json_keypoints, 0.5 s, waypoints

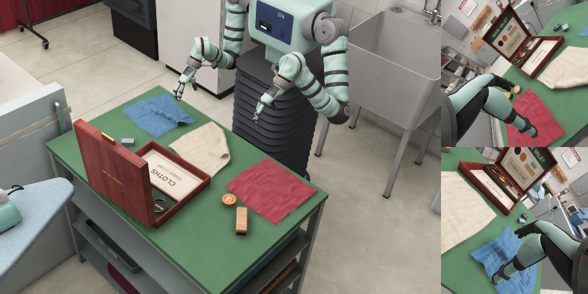R 426 -145 935, 0 0 -100, 100 0 0, 81, tips 13 -10 103, 18 89 104, 3 90 105. L 404 246 1040, 1 -1 -100, -100 4 -1, 81, tips 13 10 103, 18 -89 104, 3 -90 105. Base. Camera 1519 1047 2100, -55 -50 -67, -70 72 4
{"right": {"points": [426.5, -145.1, 1055.1, 375.9, -145.4, 935.2, 476.5, -145.5, 935.0], "thumb": [12.6, -10.3, 103.3], "index": [17.8, 89.0, 104.3], "middle": [3.4, 89.6, 105.3]}, "left": {"points": [403.2, 247.6, 1160.4, 353.8, 248.2, 1040.0, 454.3, 244.5, 1040.8], "thumb": [12.7, 10.3, 103.3], "index": [17.8, -89.1, 104.2], "middle": [3.4, -89.6, 105.2]}, "base": [0.0, 0.0, 0.000]}

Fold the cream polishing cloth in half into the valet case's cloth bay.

{"right": {"points": [426.7, -145.9, 1055.0, 376.0, -146.2, 935.2, 476.6, -146.2, 934.8]}, "left": {"points": [451.7, 134.5, 1195.0, 400.6, 142.1, 1075.6, 500.0, 126.5, 1074.5]}, "base": [0.1, 0.1, 0.000]}
